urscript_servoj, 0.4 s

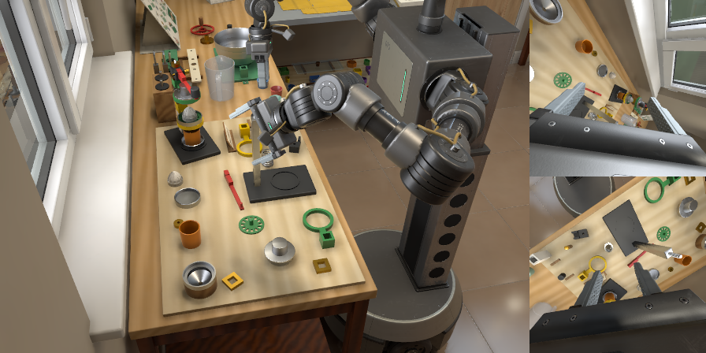R joints 141 15 -131 107 -38 41 -157, 489 -105 328, -2 19 -98, 29 94 17, 56. L joints 109 58 -82 114 -60 2 9, 590 251 373, 59 -49 -64, 33 -58 75, 110. Torso joints 695. Base. Camera 700 1213 1046, -12 -76 -63, -99 17 -2
servoj([2.4687, 0.2673, -2.2915, 1.8672, -0.6672, 0.7133, -2.7363]) # right
rq_move(124) # right
servoj([1.8950, 1.0094, -1.4326, 1.9837, -1.0462, 0.0329, 0.1657]) # left
rq_move(0) # left
set_torso([0.695])
set_base([0.000, 0.000, 0.0000])

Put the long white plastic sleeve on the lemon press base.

servoj([2.3039, 0.7660, -2.1955, 2.1142, -0.7634, 0.5210, -2.5453]) # right
servoj([1.8937, 1.0113, -1.4328, 1.9867, -1.0454, 0.0308, 0.1662]) # left
set_torso([0.696])
set_base([0.000, 0.000, -0.0004])
